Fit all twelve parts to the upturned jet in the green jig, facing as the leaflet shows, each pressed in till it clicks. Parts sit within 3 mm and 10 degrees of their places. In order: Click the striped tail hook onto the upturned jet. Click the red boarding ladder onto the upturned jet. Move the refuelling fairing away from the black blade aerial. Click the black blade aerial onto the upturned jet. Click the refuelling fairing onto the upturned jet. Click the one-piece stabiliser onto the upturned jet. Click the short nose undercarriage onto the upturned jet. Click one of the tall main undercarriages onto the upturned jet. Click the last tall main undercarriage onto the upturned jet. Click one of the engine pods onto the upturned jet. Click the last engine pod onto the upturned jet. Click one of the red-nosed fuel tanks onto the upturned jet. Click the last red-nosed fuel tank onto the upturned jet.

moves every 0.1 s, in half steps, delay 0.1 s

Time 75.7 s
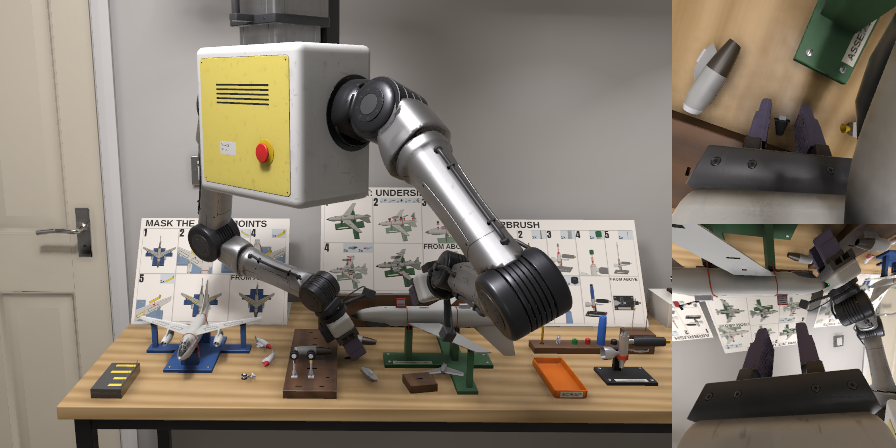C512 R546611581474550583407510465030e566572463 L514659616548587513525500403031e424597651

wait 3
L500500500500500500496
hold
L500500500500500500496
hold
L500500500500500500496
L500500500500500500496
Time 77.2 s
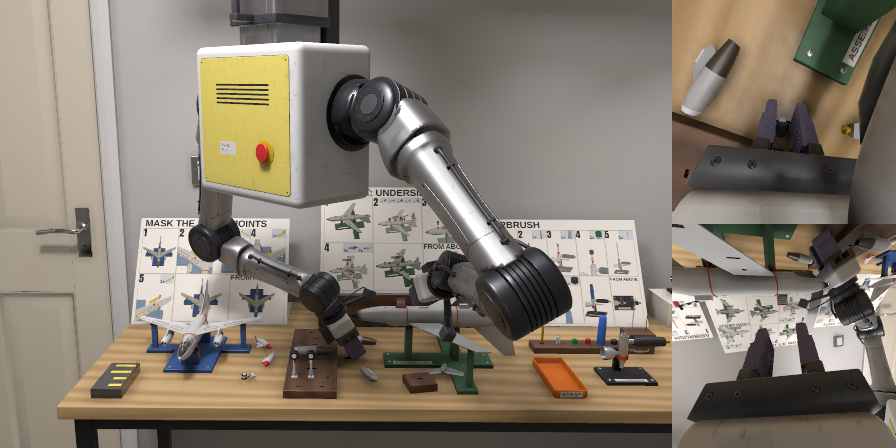C512 R546611581474550583407510465030e566572463 L514660616548587513525500403019e424597650

hold
L500500500500500500496
L498496500500500500505
L487476496
L476456488
L475448454
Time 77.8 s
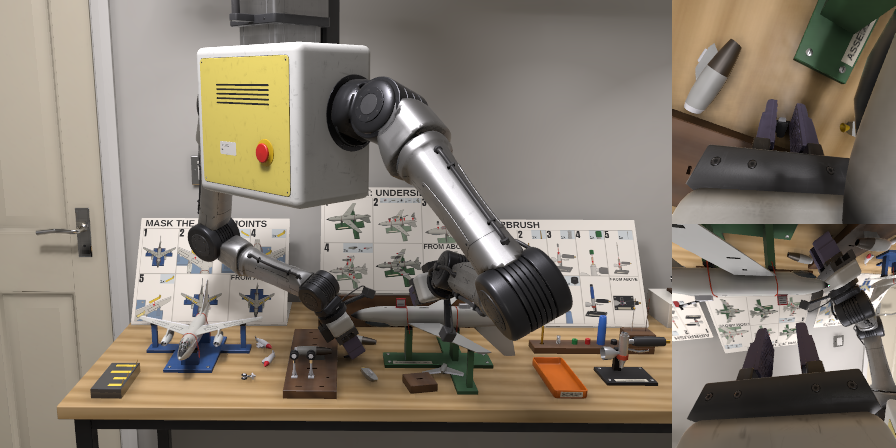C512 R546611581474550583407510465030e566572463 L512656615548587513525500403019e421596652

L485452415
L498470389
L512490384e523538413
L518510385e530536405
L519526389
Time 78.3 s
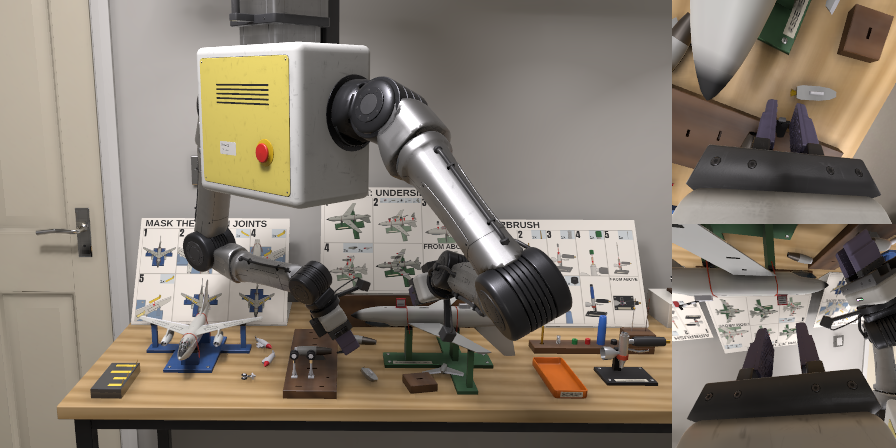C512 R546611581474550583407510465030e566572463 L510648594548587513525500403019e423602638

L517542405
L513550426
L505538460
L500520488
L498512502
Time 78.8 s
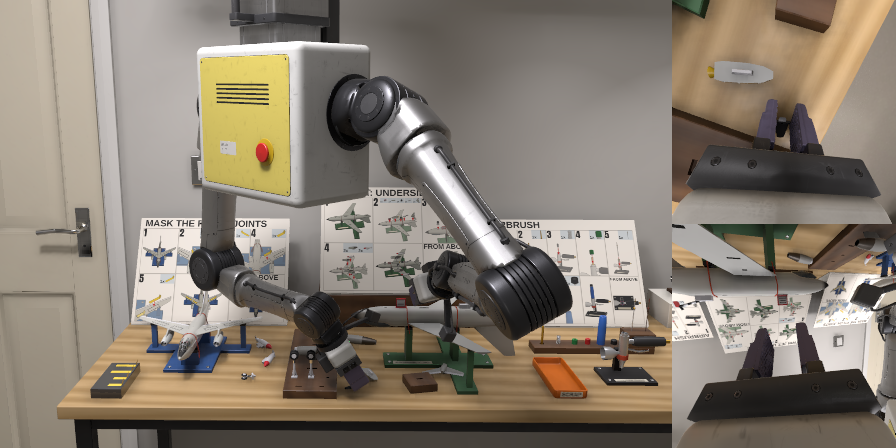C512 R546611581474550582407510465030e566572463 L514658571548587513525500403019e431607620

L500508502
hold
hold
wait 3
L500500502
hold
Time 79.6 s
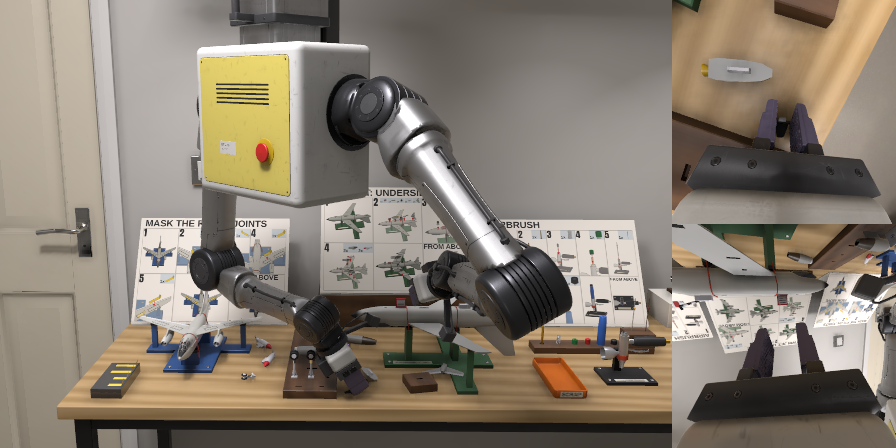C512 R546611581474550583407510465030e566571463 L514660572548587513525500403019e431607620

hold
hold
L500500500500500500510
L500500500500500500509
hold
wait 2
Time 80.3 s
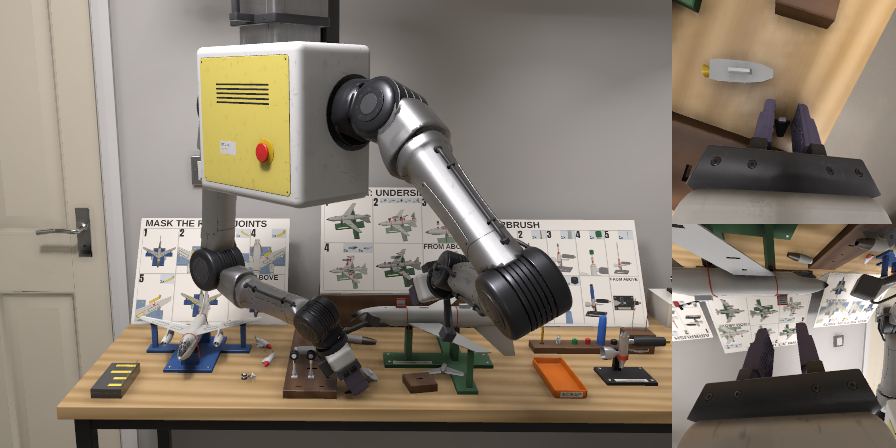C512 R546611581474550583407510465030e566571463 L514660572548587513525500403028e431607620

hold
L494490499
L483470497
L479458494497500507500
L485456495494498521500
L498464500492494534500
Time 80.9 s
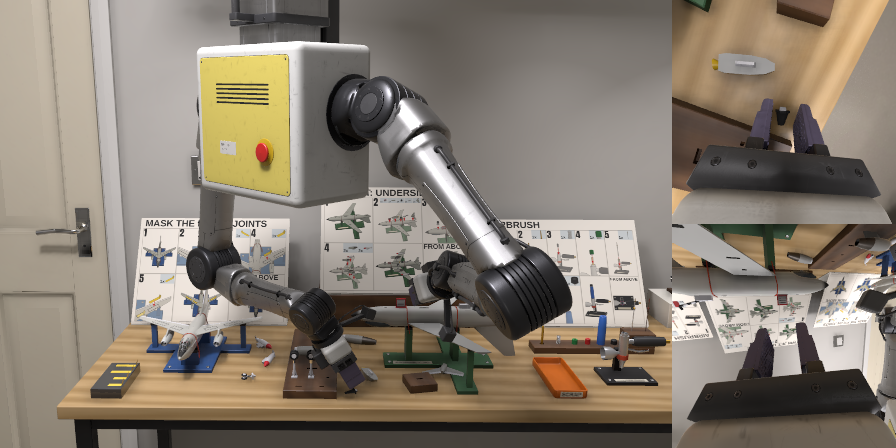C512 R546611581474550583407510465030e566571463 L510653571545589511525500403028e429607620

L511472504489494543500
L513482502492496536500
L508490501497498517500
hold
hold
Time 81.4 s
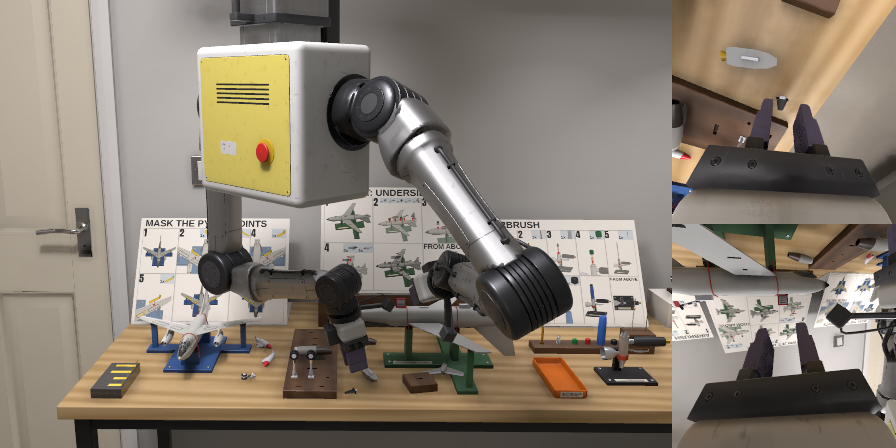C512 R546611581474550583407510465030e566572463 L512647571520598507529501404028e437608616

hold
L504520501500500500503
L507540503500500498500
L509546504
L509542504
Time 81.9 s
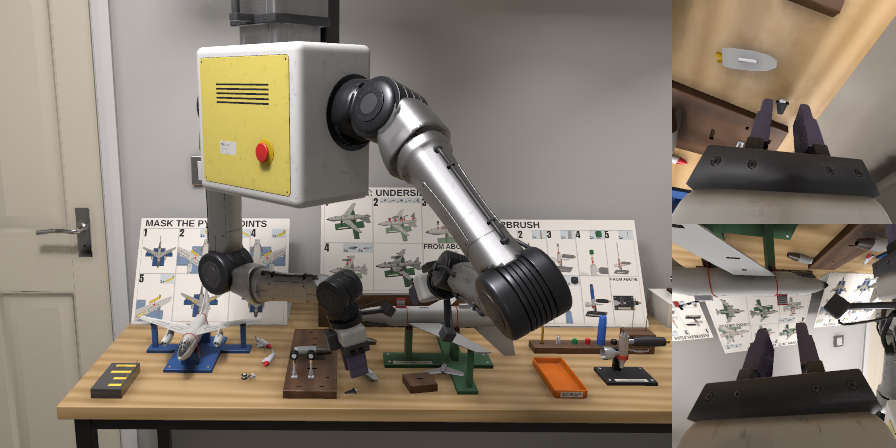C512 R546611581474550583407510465030e566572463 L513652572521598507529501404028e437608617

L509534503
L507524503
L502516502
L502512502
hold
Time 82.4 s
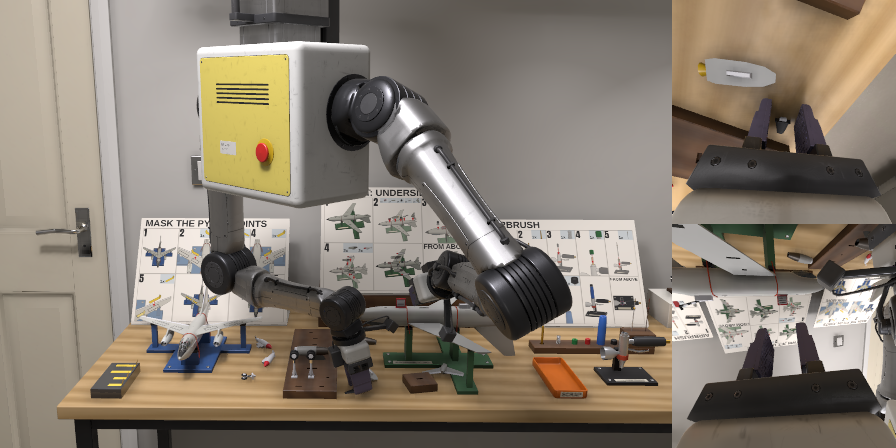C512 R546611581474550583407510465030e566572463 L514661573521598507529501404031e438608617

hold
hold
hold
L500500498e506500509
Le529498537
Le549492560
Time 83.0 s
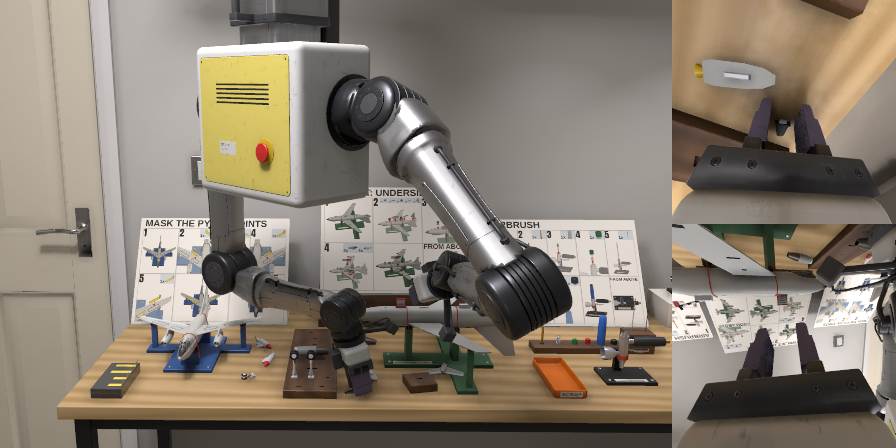C512 R546611581474550583407510465030e566572463 L514661572521598507529500404031e441608620

Le560486564
Le564482560
Le567478555
Le570474550
L502500500e573472544
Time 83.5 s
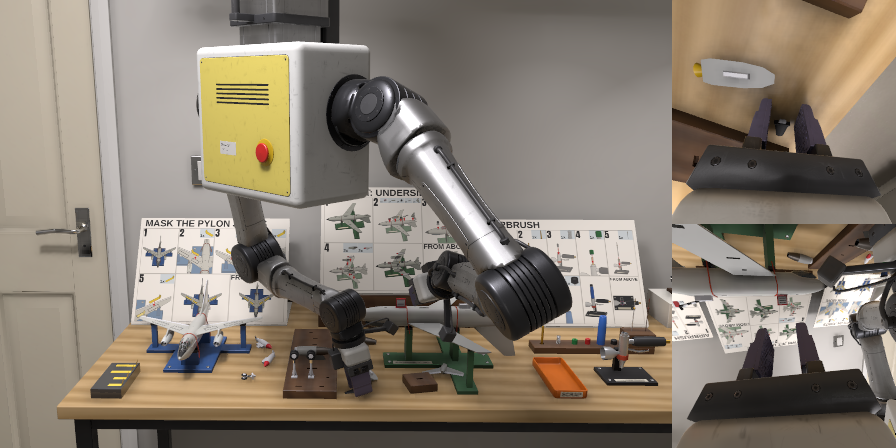C512 R546611581474550583407510465030e566572463 L514661572521597507529501404031e455605633

Le576468539
Le577464533
Le578460527
Le581456520
Le577456512
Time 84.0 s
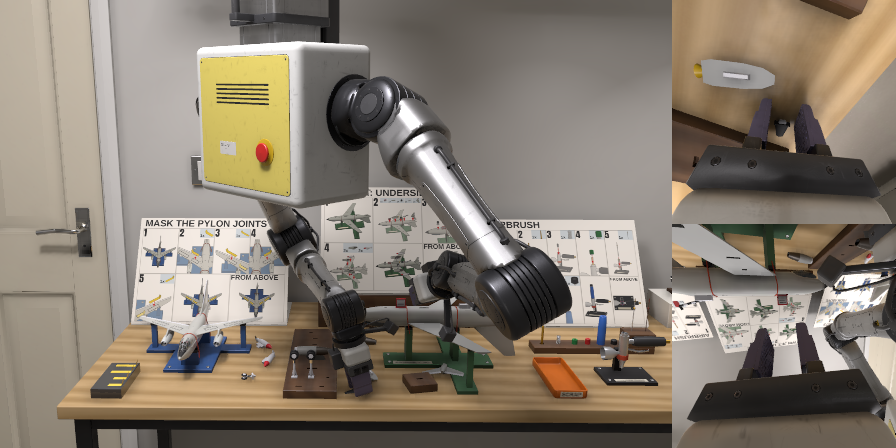C512 R546611581474550583407510465030e566572463 L515661572521597507529501404031e475596643

L500500500e550470507
Le519488503
hold
hold
R500500500500500500482 L502500500500500500469
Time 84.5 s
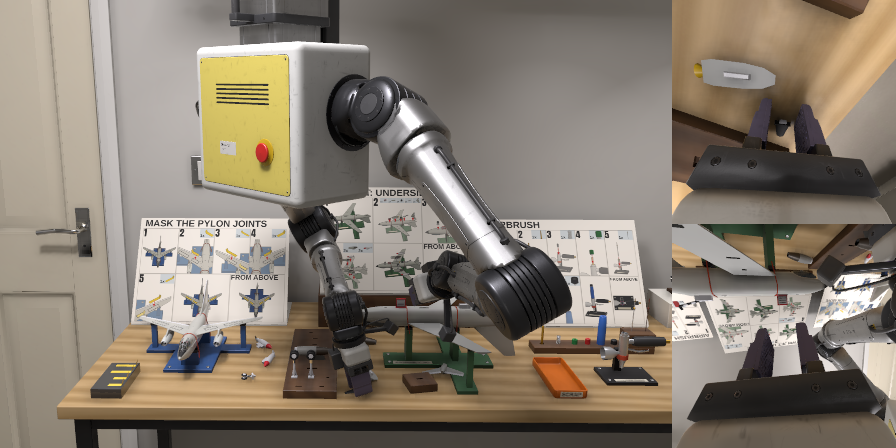C512 R546611581474550583407510465030e566572463 L514661572521597507529501404031e486589644

L500500500
hold
hold
hold
hold
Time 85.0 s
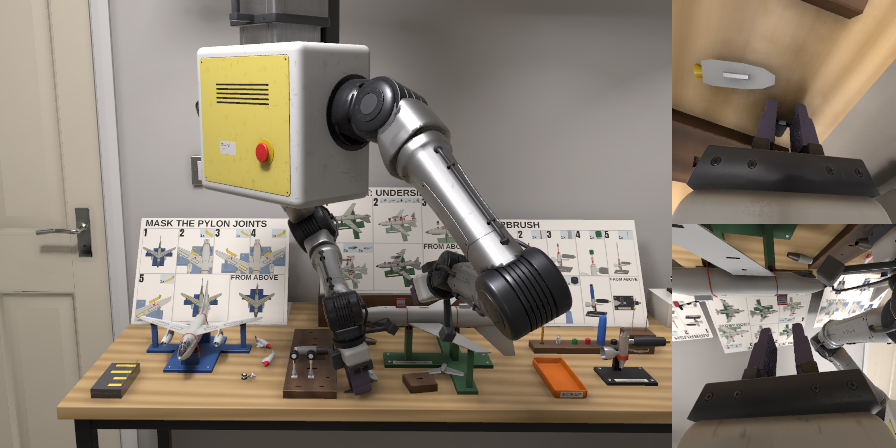C512 R546611581474550583407510465014e566572463 L515661572521597507529501404019e486589644

hold
R511494496499498494500 L500484500
R526486489496494487500 L498458498498498500500
R545474482494488477500 L505436505486488502500
R559462477492484467500 L517426515470474505500
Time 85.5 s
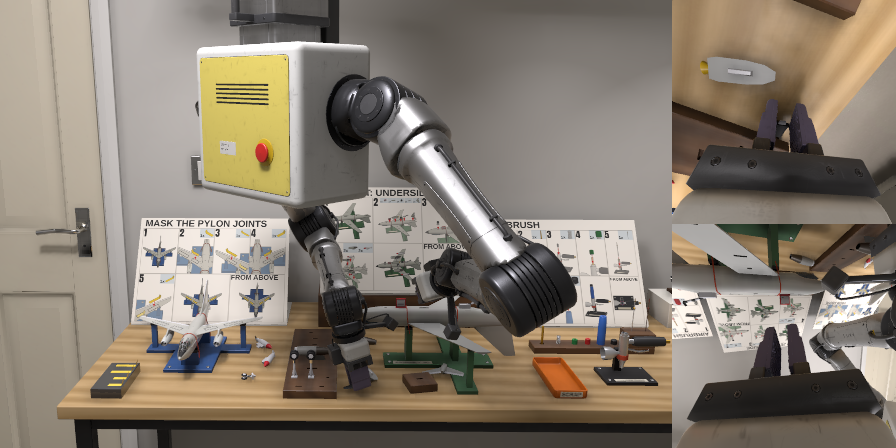C512 R550609580475554581409516462012e571566462 L514655572521598505530499405019e486587648

R569454479489480463500 L532420531459464509500
R572448485489478461500 L544416541452458515500
R573444497489476461500 L556418549451454519500
R567444512487474464500 L563424556451454523500
R551452535485472464500 L568432561452456529500
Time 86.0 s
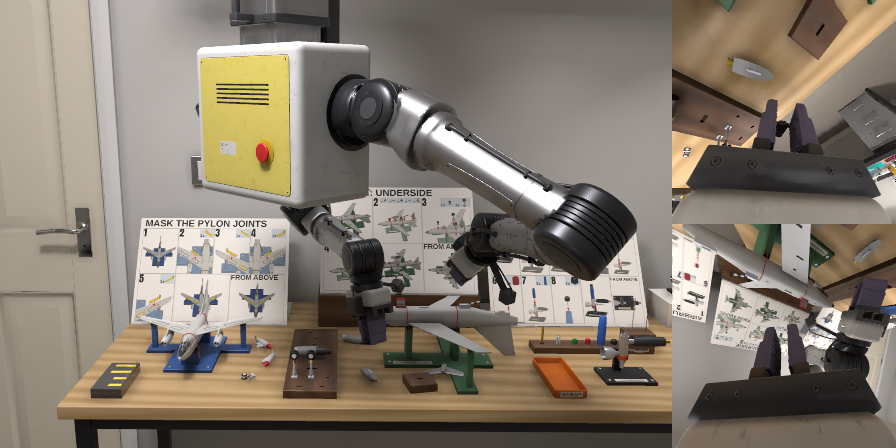C512 R567597576481567571426538444012e586548464 L523635580513596476560473425019e479581663

R530464564485472464500 L571440566453456533500
R504486581486472466500 L574448570454458537500
R485506584486470468500 L576452570454462539500
R472522580484468468500 L578456569457464542500
R463532576482468469500 L578462571460466548500
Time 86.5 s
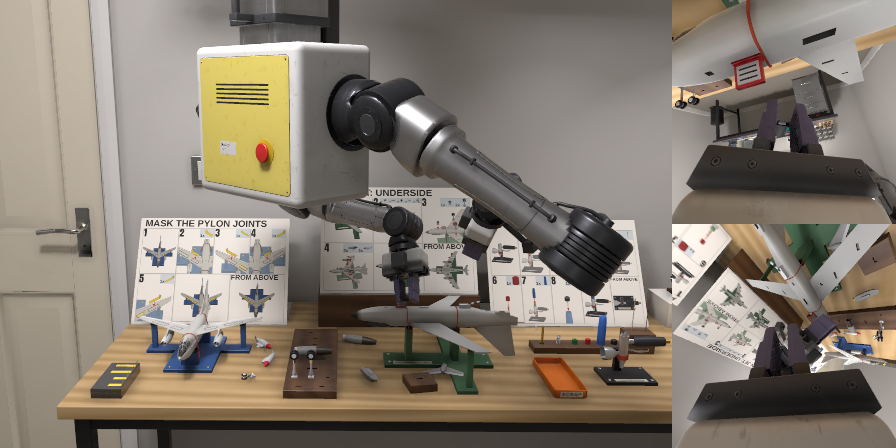C512 R572591594489582556463548421012e593569493 L545618600500577437593477472019e477573673

R461536568485470472500 L573468566462472548500
R466534557486472478500 L564474560467478543500
R476524535489480486500 L542484539479486528500
R489510516 L517494517492494512500
L502500500
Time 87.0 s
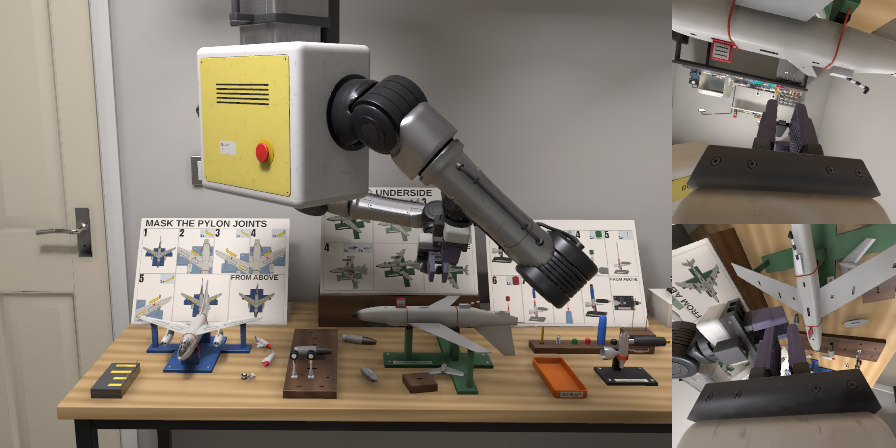C512 R564599609494590543492543410012e593577514 L560611615492556417600506495019e485571670

R500500498500500500500
hold
R500506502502502498500 L500500500
R497514509501504494500
R494520511501502494500
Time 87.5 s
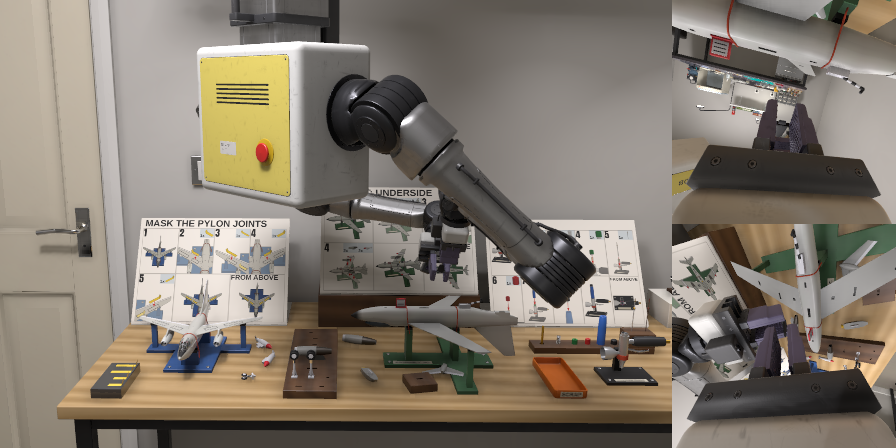C512 R564600609496590543492543410012e593578514 L561611615492555417600507495019e485571669

R496522513
R500520510
R501516508
R501512504
hold
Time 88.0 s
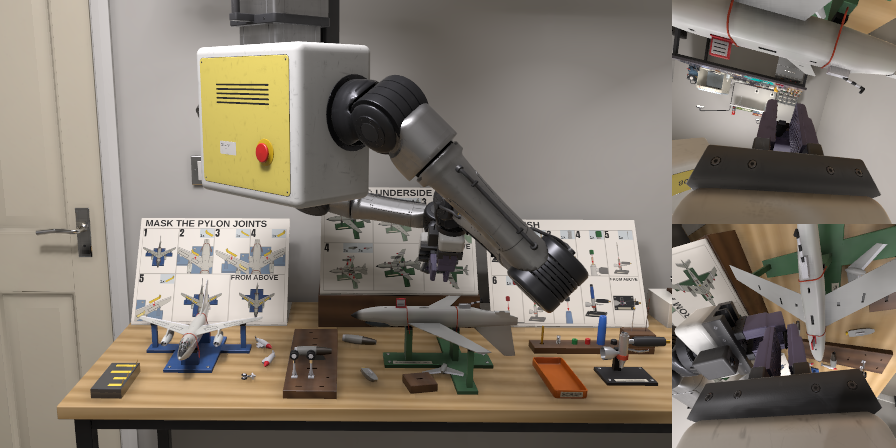C512 R563605612499590544493543410012e590581516 L561611615492555417600507495019e485571669

hold
R500500500500502500488
hold
hold
hold
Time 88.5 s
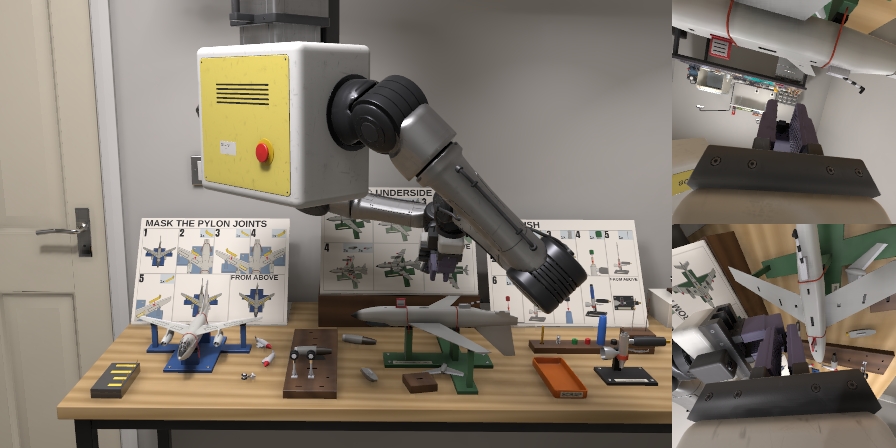C512 R563606612499590543492543410007e590581516 L561611615492555417600507495019e485571669

hold
hold
L500500500500500500510
L500500500500500502508
hold
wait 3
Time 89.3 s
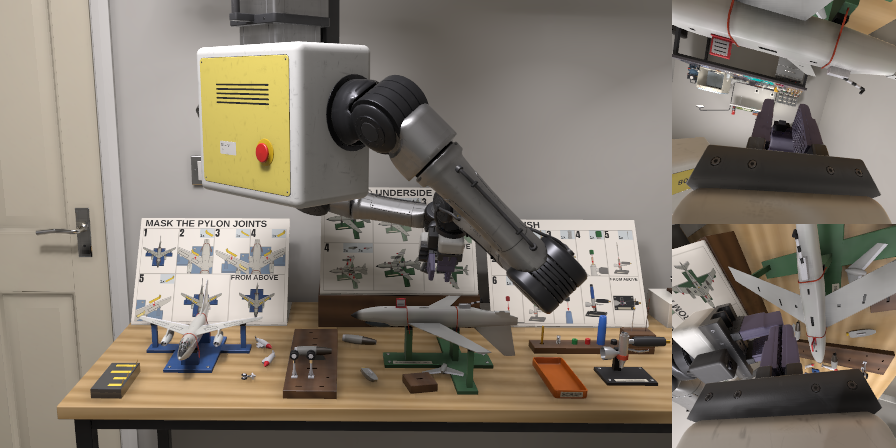C512 R563606612499590544492543410002e590581516 L561611615491555417600508495027e486571669

L501498504
L501488518
L504478534
L506466554
R502502500498498498500 L506456566
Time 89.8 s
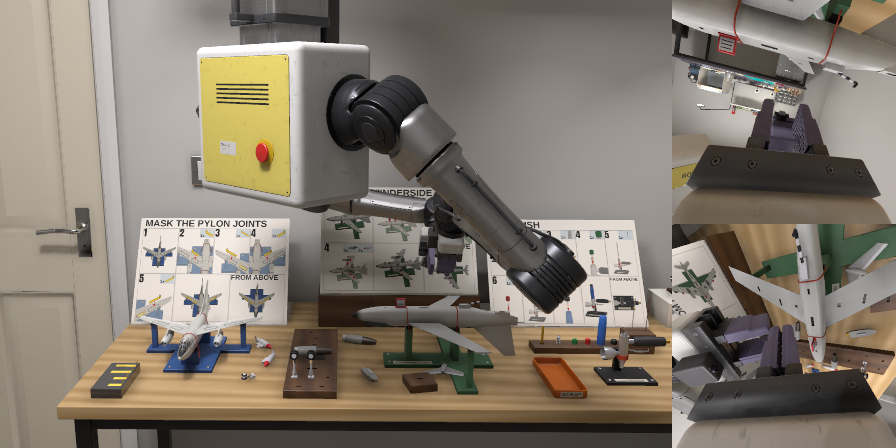C512 R563606612499590544492543410002e590581516 L561608620491555417600508495027e485570671

R508514501484496499500 L507450574
R516526499469494499500 L507452574
R522532498459494497500 L508454568
R524536496453492498500 L506464554e503470518
R518536497457492500500 L501482530e502480512
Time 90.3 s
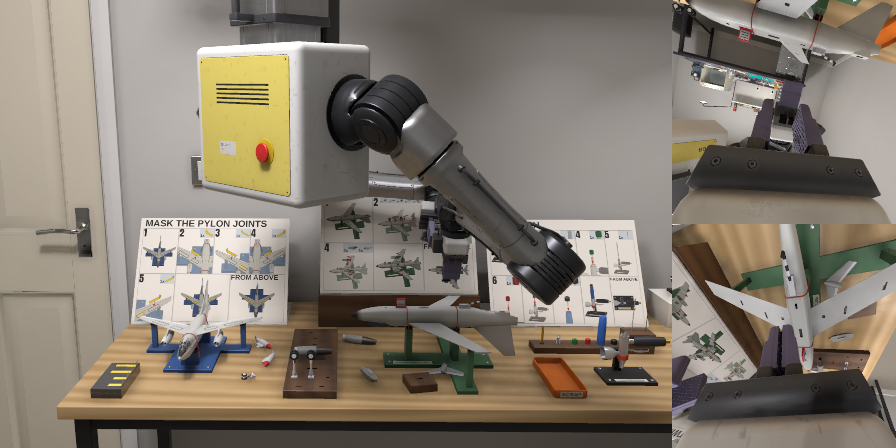C512 R567611612499598521497520402002e592579524 L563595639492555417600508495027e485562677

R511532496465494498500 L499496508
R503518495480496500500
hold
hold
hold
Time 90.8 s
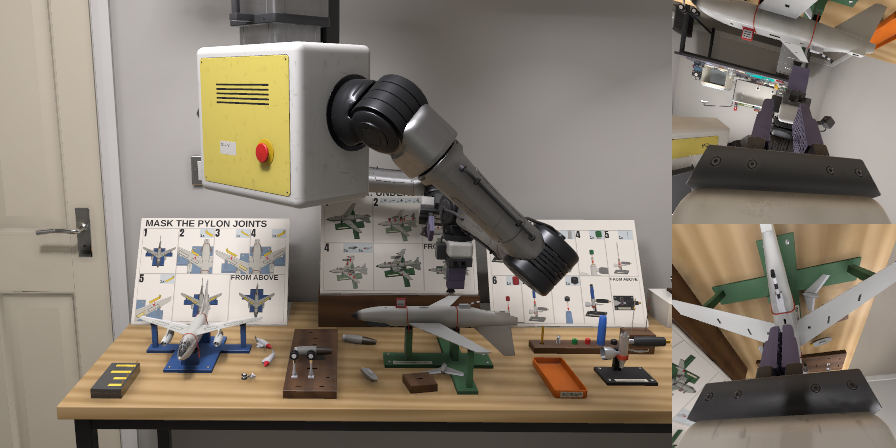C512 R569617611498600499501499400002e592579533 L563594641491555417600508495027e486559679

R500518500
R500536500
R500536498
R500526500
R502518500
R500512500
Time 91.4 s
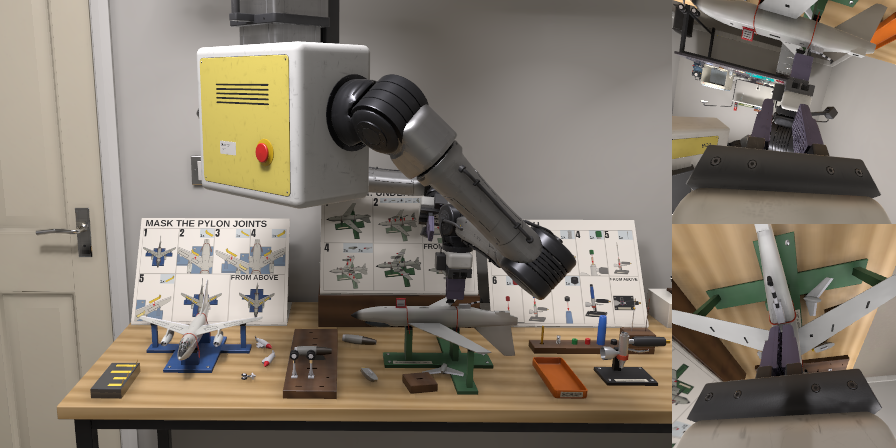C512 R569624611498600499501500400002e591580532 L563594641491555417600508495027e486559679

R498506500
R498504500
R500504500
hold
R502502500
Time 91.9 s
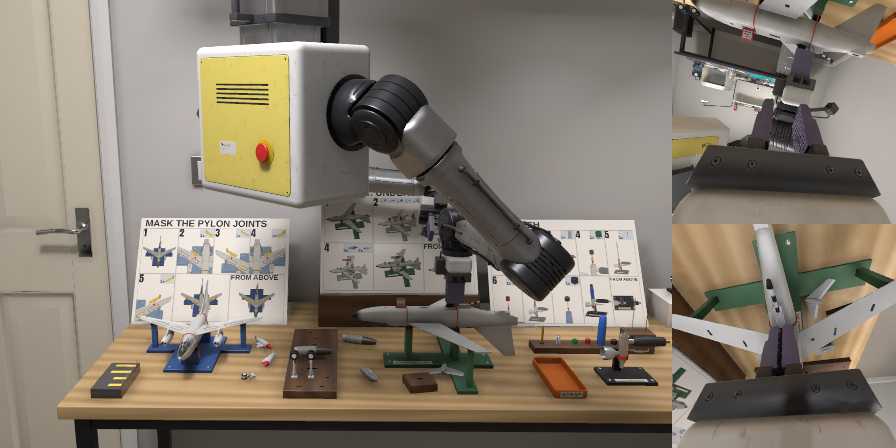C512 R569625611498600500501500400002e590581532 L563594641491555417600508495027e486559679

hold
hold
R502502500
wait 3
R502504500
R502508500
R502514500
R500520500
